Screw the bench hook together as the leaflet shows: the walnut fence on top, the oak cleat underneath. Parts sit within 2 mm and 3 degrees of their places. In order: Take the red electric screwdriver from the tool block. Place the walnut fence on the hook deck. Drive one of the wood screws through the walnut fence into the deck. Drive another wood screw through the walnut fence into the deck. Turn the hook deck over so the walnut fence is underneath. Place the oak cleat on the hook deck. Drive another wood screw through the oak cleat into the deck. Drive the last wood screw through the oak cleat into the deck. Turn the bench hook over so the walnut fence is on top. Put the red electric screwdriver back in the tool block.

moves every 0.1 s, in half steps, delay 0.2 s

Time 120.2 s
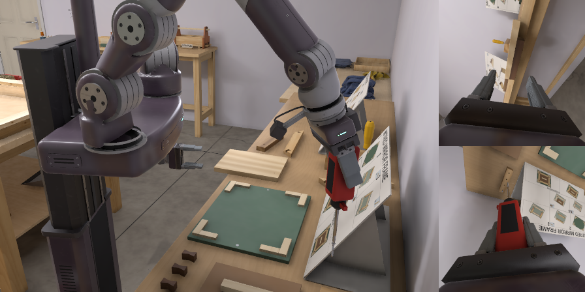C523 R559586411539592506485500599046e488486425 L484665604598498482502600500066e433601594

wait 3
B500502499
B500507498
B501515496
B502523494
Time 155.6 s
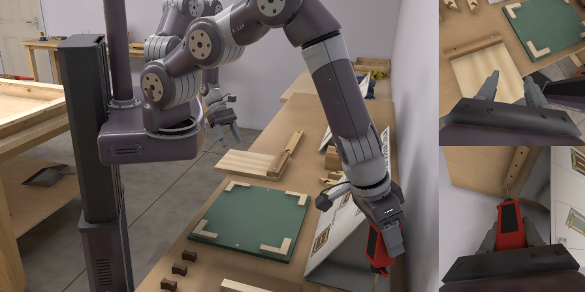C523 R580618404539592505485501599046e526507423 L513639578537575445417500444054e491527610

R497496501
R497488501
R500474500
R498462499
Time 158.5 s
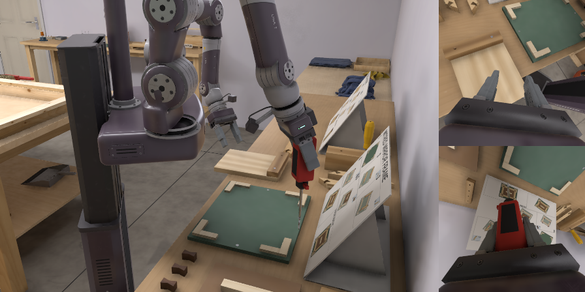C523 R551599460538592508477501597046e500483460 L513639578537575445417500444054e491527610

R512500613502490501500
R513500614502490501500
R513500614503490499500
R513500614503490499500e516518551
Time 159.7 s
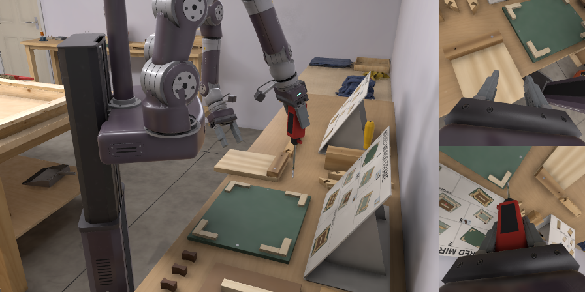C523 R561601529536592516458501591046e507493491 L513639578537575445417500444054e491527610

R501504613503474499500
R498504614503474499500
R497504616503472499500
R496502613503472499500
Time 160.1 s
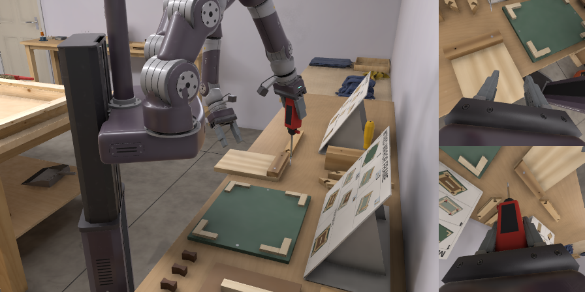C523 R563603556531592523440501580046e511502507 L513639578537575445417500444054e491527610

R492504613503474499500
R489504610503474499500
R489502590503478499500
R490500564503484499500
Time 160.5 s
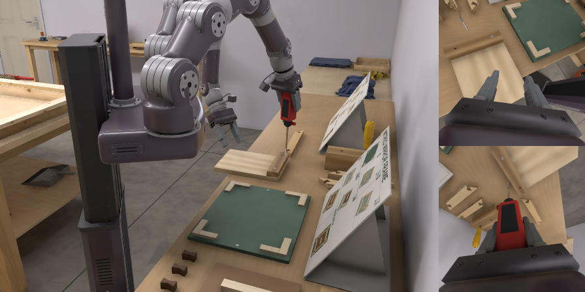C523 R562605577527592528427500569046e513511515 L513639578537575445417500444054e491527610

R493496534
hold
R498494499
hold
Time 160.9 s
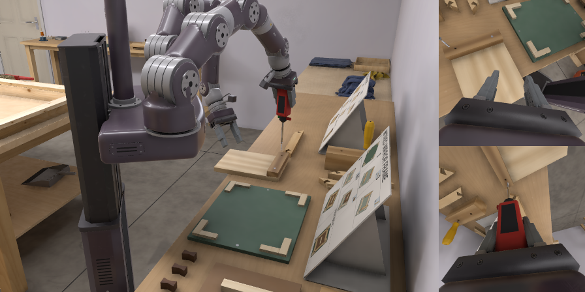C523 R561606592523592531420500560046e513520522 L513639578537575445417500444054e491527610

hold
hold
hold
R497496497
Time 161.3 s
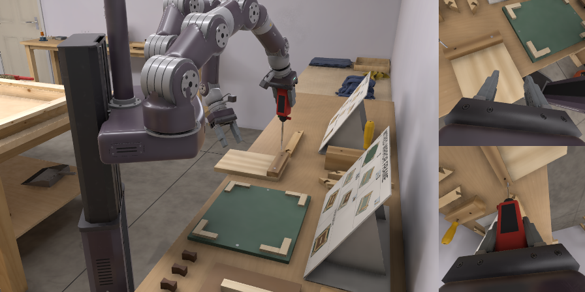C523 R561606592523592532420500560046e513520522 L513639578537575445417500444054e491527610

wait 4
R498496495
hold
hold
hold
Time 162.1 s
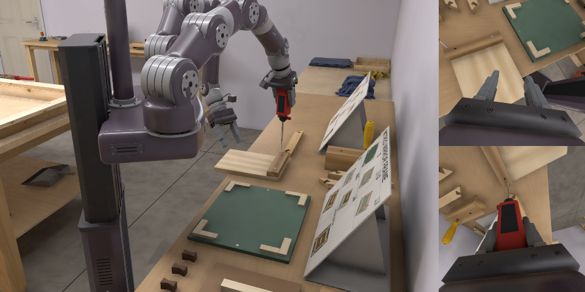C523 R561606592523592532420500560046e513520522 L513639578537575445417500444054e491527610

R500502487
R501510478
R500512480
R499512488
R496512494
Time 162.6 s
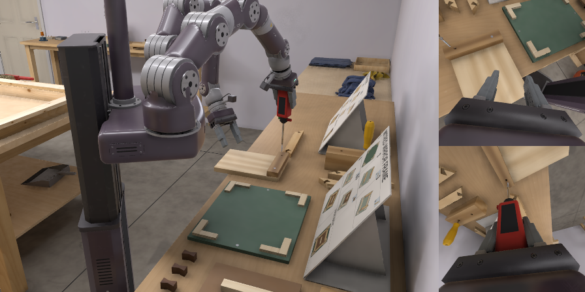C523 R561608589523592532420500560046e514519521 L513639578537575445417500444054e491527610

R497510497
R497504497
hold
hold
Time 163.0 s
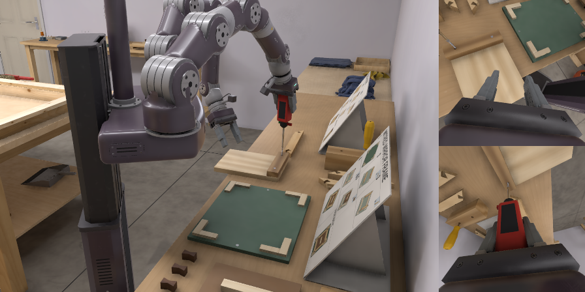C523 R561611589523592532420500560046e514521521 L513639578537575445417500444054e491527610

R497490497
R499482497
R500474500
R499474502
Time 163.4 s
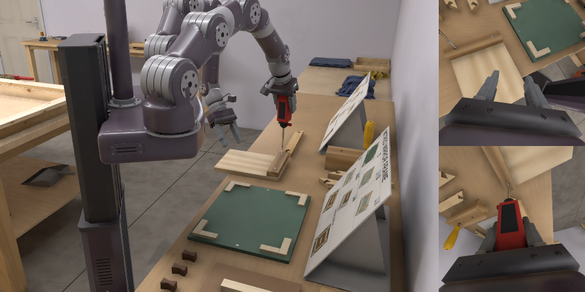C523 R561611588523592531420500560046e514520521 L513639578537575445417500444054e491527610

R501480503
R501486503
hold
hold
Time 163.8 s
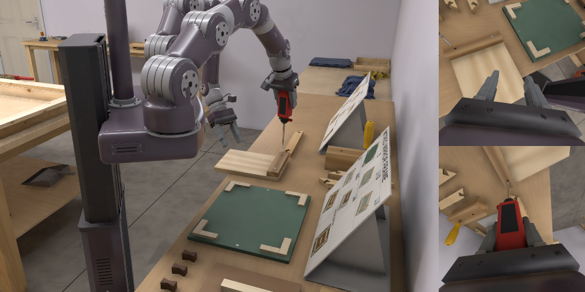C523 R562606589523592532420500560046e514519521 L513639578537575445417500444054e491527610

hold
hold
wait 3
R496504494
R493514492
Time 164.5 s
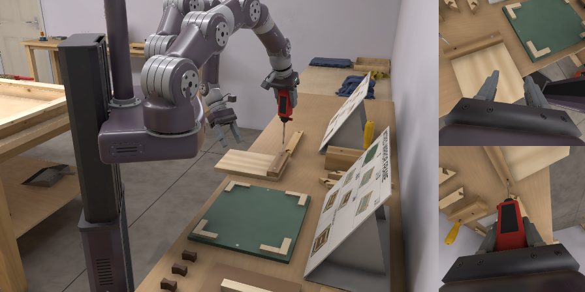C523 R562606590523592532420500560046e514519521 L513639578537575445417500444054e491527610

R493516492
R495512496
R497508497
R497506497
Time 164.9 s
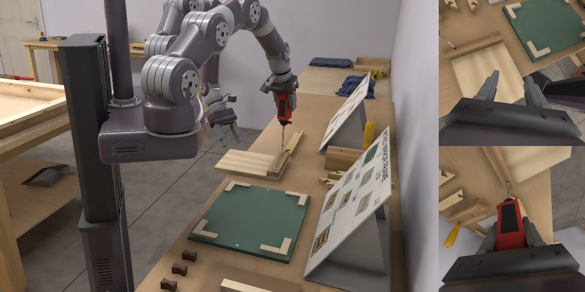C523 R561609589523592532420500560046e514520521 L513639578537575445417500444054e491527610

R497502497
hold
hold
R497506497
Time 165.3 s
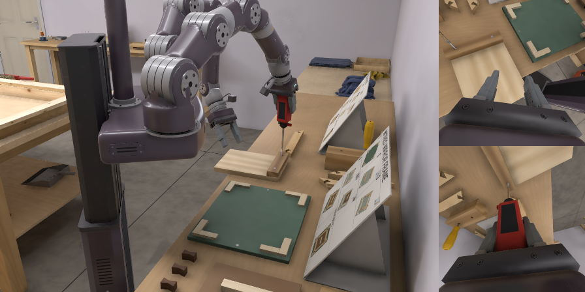C523 R561611589523592532420500560046e514521522 L513639578537575445417500444054e491527610

R498514495
R500516496
R499512497
R497510497
R495508496
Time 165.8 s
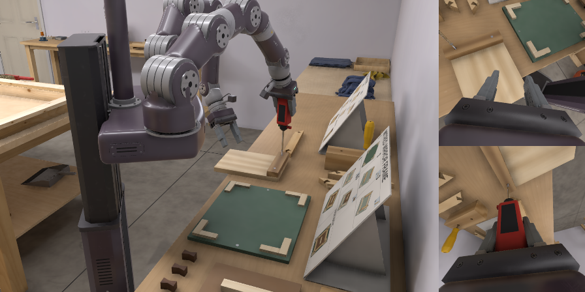C523 R561614589523592532420500560046e514523522 L513639578537575445417500444054e491527610

R497506497
R497508497
hold
hold
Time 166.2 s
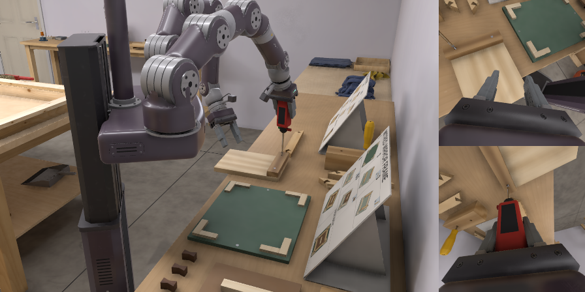C523 R561616589524592532420500560046e515524523 L513639578537575445417500444054e491527610

R498510495
hold
R496510494498500499500
hold
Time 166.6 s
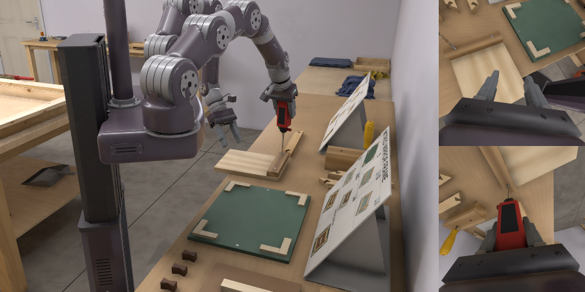C523 R561616589524592532420500559046e515524523 L513639578537575445417500444054e491527610

R498510495
hold
R498510495
hold
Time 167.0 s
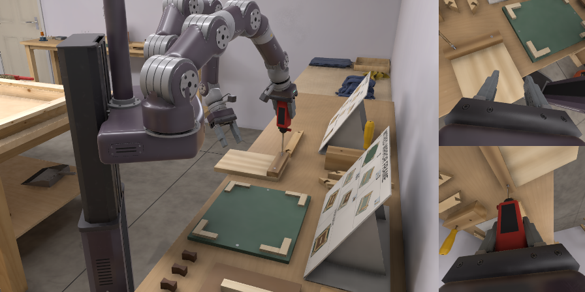C523 R561616589524592532419500559046e515524523 L512639578537575445417500444054e491527610

R498510495
hold
hold
hold
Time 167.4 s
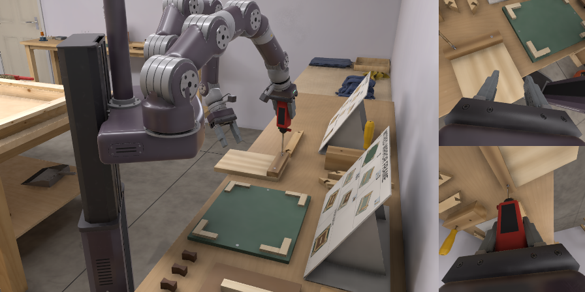C523 R561616589524592532419500559046e515525523 L513639578537575445417500444054e491527610

hold
hold
hold
R498510495
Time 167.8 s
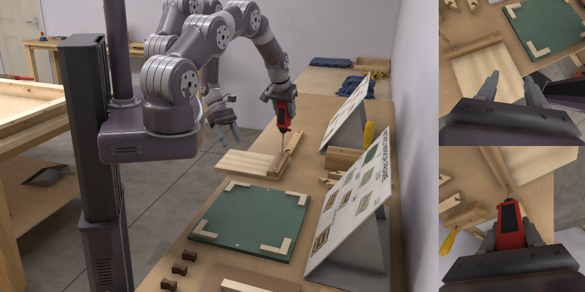C523 R561616589524592532419500559046e515525523 L513639578537575445417500444054e491527610

hold
R498512495
hold
hold
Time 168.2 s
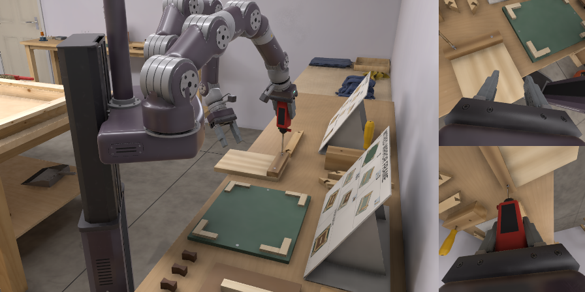C523 R561616589524592532419500559046e515525523 L513639578537575445417500444054e491527610

R498514495
hold
hold
R498514495
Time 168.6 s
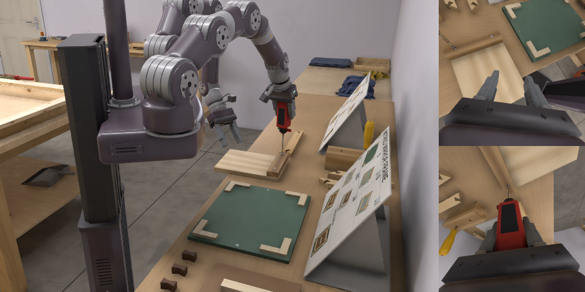C523 R561617589524592532419500559046e515525523 L512639578537575445417500444054e491527610

hold
R500516496
hold
hold
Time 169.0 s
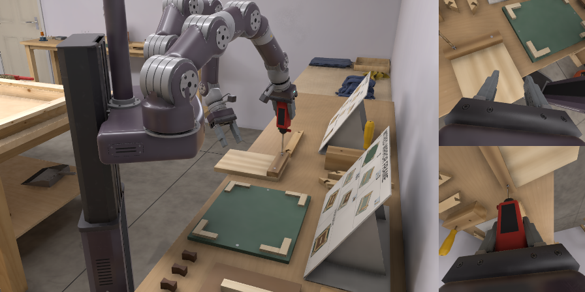C523 R561617589524592532419500559046e515525523 L512639578537575445417500444054e491527610

R499516493
hold
hold
R500516496
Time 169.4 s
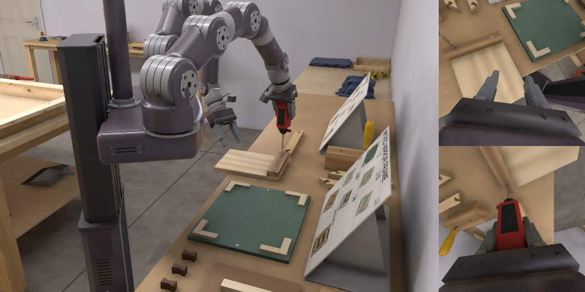C523 R561617589524592532419500559046e515525523 L512639578537575445417500444054e491527610

hold
hold
hold
hold
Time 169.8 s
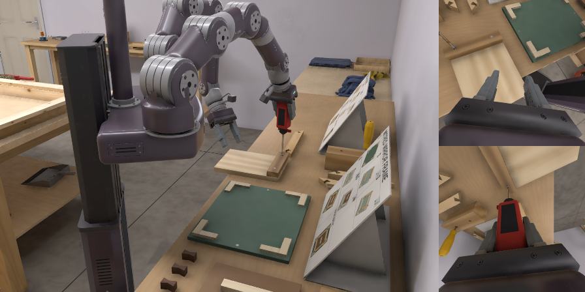C523 R561617589524592532419500559046e515525523 L512639578537575445417500444054e491527610

hold
hold
hold
hold
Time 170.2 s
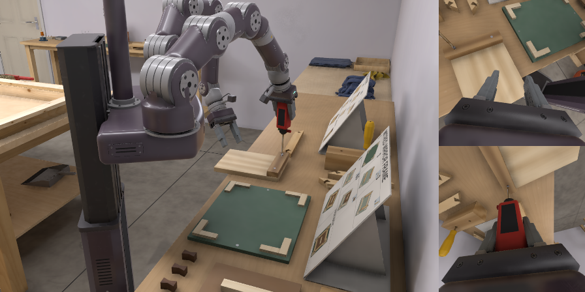C523 R561617589524592532419500559046e515526523 L512639578537575445417500444054e491527610

R498514495
hold
hold
R498516495
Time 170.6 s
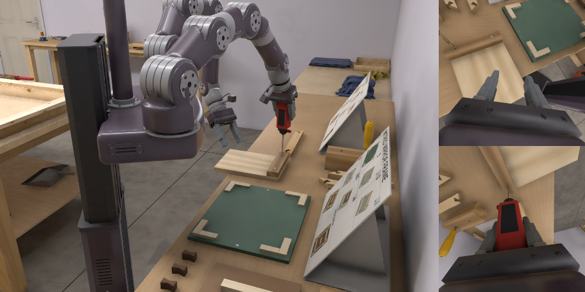C523 R561618589524592532419500559046e515526523 L512639578537575445417500444054e491527610

hold
hold
R501516494
R501516494499502502500
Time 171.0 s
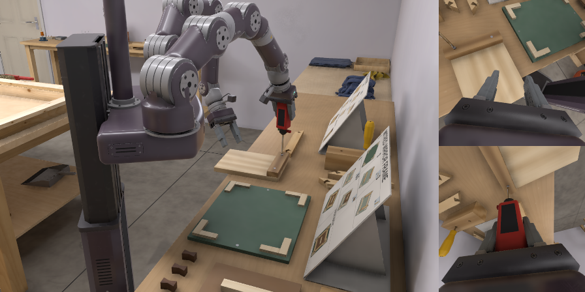C523 R561618589524592532419501559046e515526523 L512639578537575445417500444054e491527610

hold
R498516495
hold
R498516495
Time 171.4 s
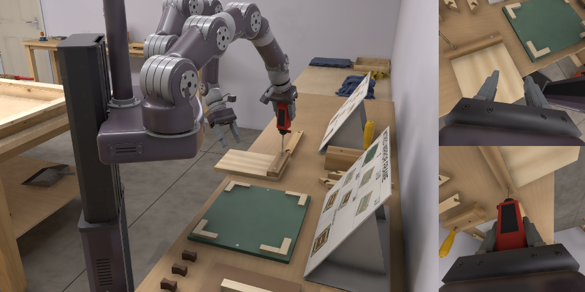C523 R561618589523592532419500559046e515526523 L512639578537575445417500444054e491527610

hold
hold
R498516495
hold
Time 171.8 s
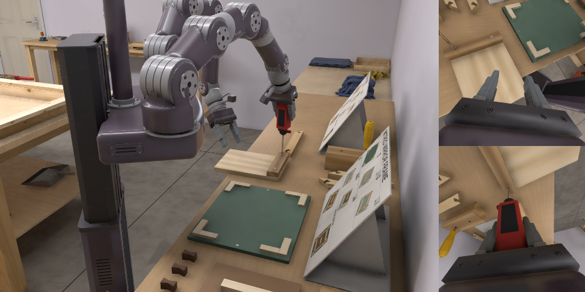C523 R561618589524592532419500559046e515526523 L512639578537575445417500444054e491527610

hold
hold
hold
hold
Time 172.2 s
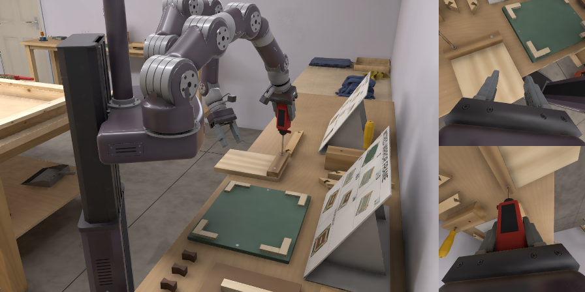C523 R561618589524592532419500559046e515526523 L512639578537575445417500444054e491527610

hold
hold
R498516495
hold
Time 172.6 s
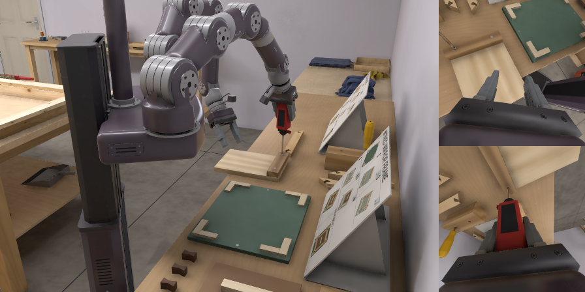C523 R561618589524592532419500559046e515526523 L512639578537575445417500444054e491527610

R498518495
hold
hold
hold
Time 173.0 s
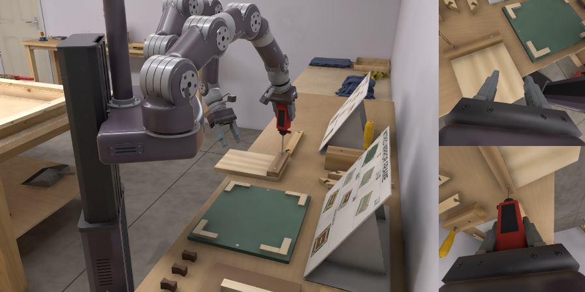C523 R561618589524592532419500559046e515526523 L512639578537575445417500444054e491527610

R498518495
hold
hold
hold
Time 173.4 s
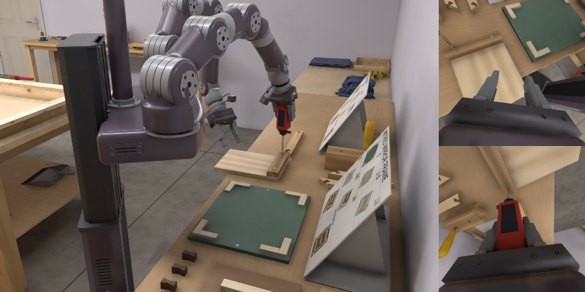C523 R561618589524592532419500559046e515526523 L512639578537575445417500444054e491527610

hold
hold
hold
hold
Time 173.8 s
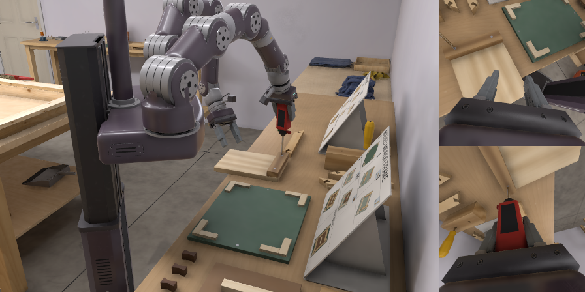C523 R561618589524592532419500559046e515526523 L512639578537575445417500444054e491527610

R498518495
hold
R498520495
hold
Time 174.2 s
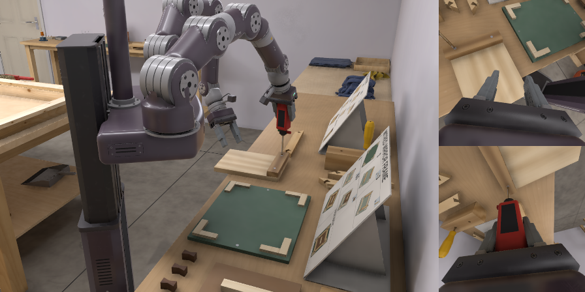C523 R561619589524592532419500559046e515526523 L512639578537575445417500444054e491527610

hold
hold
hold
hold
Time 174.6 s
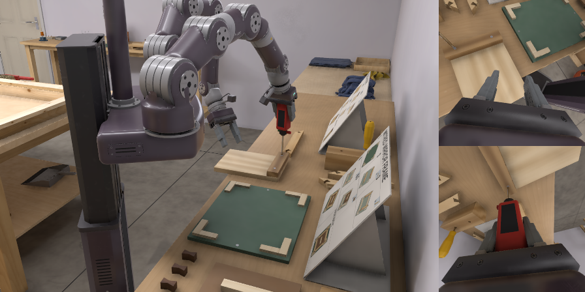C523 R561619589524592532419501558046e515526523 L512639578537575445417500444054e491527610

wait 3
R501520494
hold
hold
R498522495
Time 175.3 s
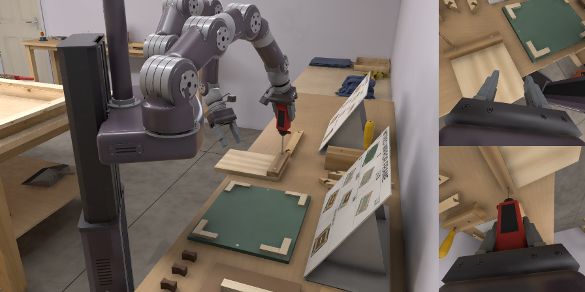C523 R561619589523592532419500558046e515527523 L512639578537575445417500444054e491527610

hold
hold
hold
R501506494 L490484508507506508512
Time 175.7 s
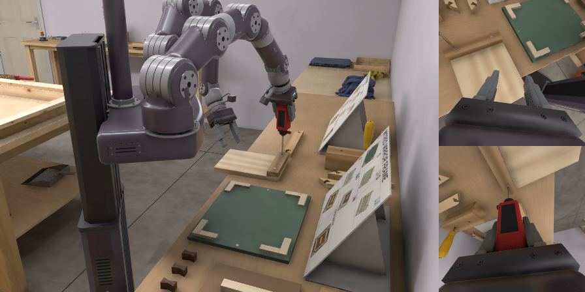C523 R561619589524592532419500558046e515527523 L512639578537575445417500444054e491527610

R501490494 L475466517515512516500
R502466490 L460446525522520523500
R510446483498504499500 L448434531529526529500
R539456458501510498500 L452440528526522525500
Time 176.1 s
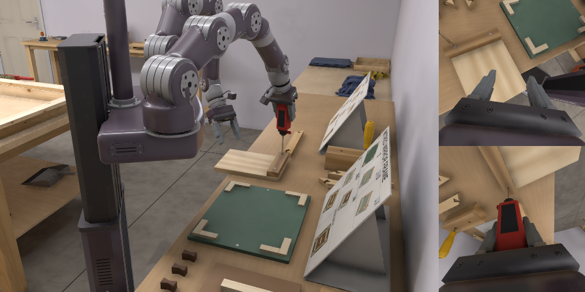C523 R561618589523592532419500559046e515526523 L510636580531580448415499448066e491521608

R568480434500518500500 L464456521519516520500
R585494425500522500500 L482476511509510513500
R586496427500520500500 L497492503504504506500
R570498440500516500500 L498500499
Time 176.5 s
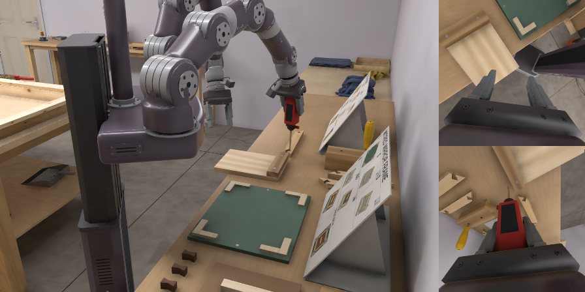C523 R569611581526592530424500565046e518520518 L501624586509591460409492460066e490503601

R548496454501514498500
R521494474
R505494489
R499496497498500499500
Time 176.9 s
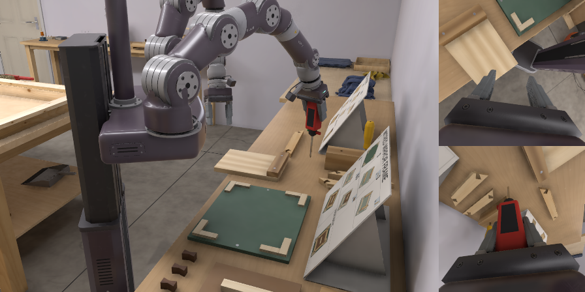C523 R585611568529592526434500575046e525521512 L500624587505592462408490462066e490502600

hold
hold
L499498497
hold
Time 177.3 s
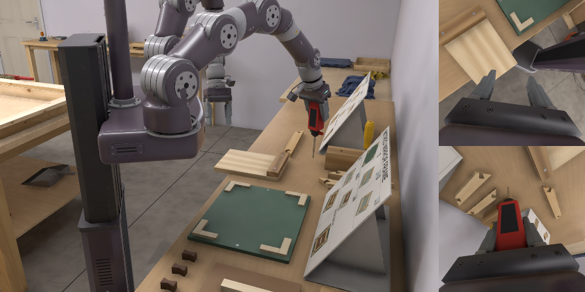C523 R586611567530592525434501575046e525521512 L500624587506592462408490462066e490502600

L495498496
L496498494
R497496497
hold
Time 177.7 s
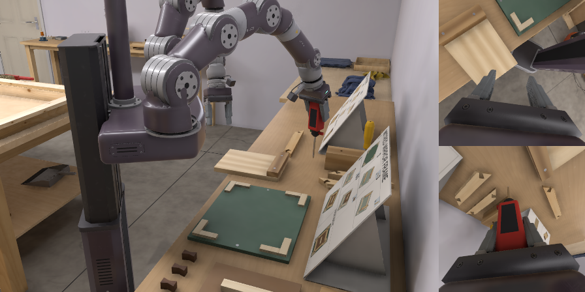C523 R586611567530592526434501575046e525521512 L500624587505592462408490462066e490502600

hold
hold
L491504505504502502500
L476520524512506503500
Re500500500 L455542550522510506500e486528516
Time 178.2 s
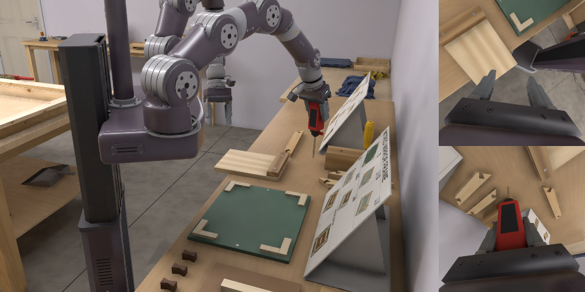C523 R586611567530592526434501575046e525521512 L500624587505593462408489462066e490502600

L442560573533514509500
L437568588543518507500
L443570595548520500500
L455564587549520494500
